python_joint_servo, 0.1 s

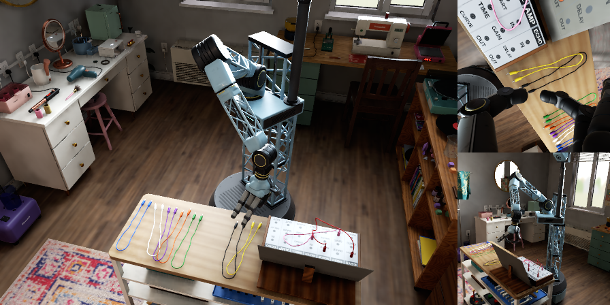R joints -22 52 45 112 111 -41 -79, 436 518 193, 13 5 -99, 98 17 14, 20, tips 0 -23 158, 30 124 157, 0 21 160, -30 122 159. Torso joints 613. Base. Camera 1189 1318 1410, -46 -62 -63, -80 60 0
arm.servo_j([-0.381, 0.902, 0.777, 1.956, 1.940, -0.709, -1.378])
arm.gripper.move(0.020)
arm.move_thumb(0.000, -0.023, 0.158)
arm.move_index(0.030, 0.124, 0.157)
arm.move_middle(0.000, 0.021, 0.160)
arm.move_ring(-0.030, 0.122, 0.159)
torso.move(0.613)
base.move(0.000, 0.000, 0.000)

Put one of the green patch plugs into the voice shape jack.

arm.servo_j([-0.326, 0.860, 0.727, 2.004, 1.936, -0.683, -1.234])
arm.move_thumb(0.000, -0.022, 0.158)
arm.move_index(0.030, 0.124, 0.158)
arm.move_ring(-0.030, 0.125, 0.157)
